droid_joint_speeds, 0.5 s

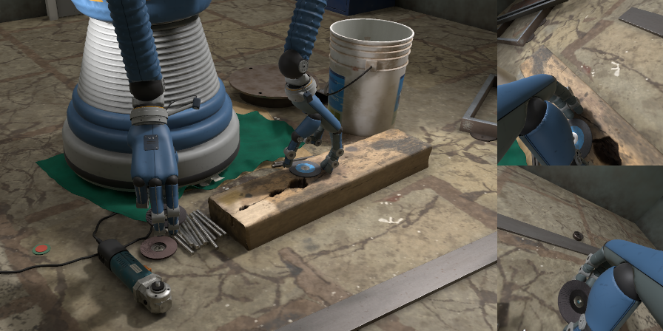R joints 75 5 13 82 30 48 -10, 581 -287 178, -1 1 -100, 87 -50 -1, 93, tips 27 14 198, 42 133 200, 11 133 199, -18 68 90. L joints 69 9 31 68 71 44 -17, 545 226 137, -7 -28 -96, -23 -93 29, 116, tips 27 -4 198, 42 -145 199, 12 -147 199, -19 -64 107. Torso joints 18. Camera 1627 -858 976, -68 54 -49, 61 79 1

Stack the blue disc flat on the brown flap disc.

[-0.04, 0.31, -0.05, -0.32, -0.66, -0.41, 0.01, 0.49, 0.000, 0.000, 0.000, 0.000, 0.000, 0.000, 0.000, 0.000, 0.000, 0.000, 0.000, 0.000, -0.08, -0.26, 0.08, -0.09, 0.07, 0.17, 0.10, 0.25, 0.000, 0.000, 0.000, 0.000, 0.000, 0.000, -0.002, 0.001, 0.000, 0.000, 0.000, 0.000, 0.001]
